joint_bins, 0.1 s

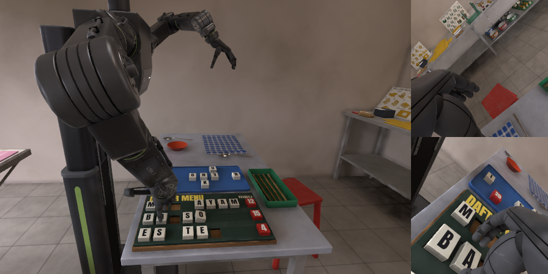R joints 47 76 -119 120 79 -10 -61, 180 -235 47, 0 0 -100, 2 100 0, 38, tips 12 13 105, 20 63 106, 5 64 106, -8 36 47, -18 35 42. L joints 147 60 -127 135 83 -69 73, 429 201 470, 0 0 -100, -100 0 0, 81, tips 13 10 103, 18 -89 104, 3 -90 105, -11 -90 102, -24 -88 86. Torso joints 832. Base. Camera 241 -796 482, 11 94 -32, 99 -11 3

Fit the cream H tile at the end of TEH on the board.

123 121 140 130 107 120 155 162 128 127 128 128 129 128 128 129 128 128 128 130 128 128 129 128 128 128 128 128 128 128 255 128 128 128 128 128 128 128 128 128 128 128 128 128 128 128 128 128 128 128
